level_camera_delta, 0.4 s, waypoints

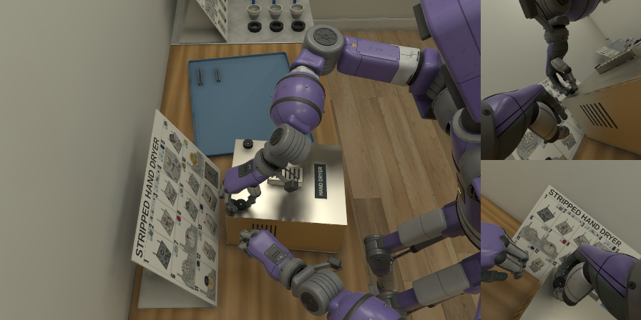R -9 859 560, 1 100 0, -100 1 -3, 17, tips 14 31 124, 24 62 124, 5 65 124, -10 42 56. L 14 895 466, -41 82 41, 58 58 -57, 12, tips 15 -33 125, 23 -60 126, 6 -60 125, -10 -40 66. Base. Camera 1027, -1 78 63, 100 1 0

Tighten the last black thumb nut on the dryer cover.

R500500500500539500485t506533485i497485494m500484493r500500501 L500500500500500500501t500500500i500500500m500500500r500500500 B500500500
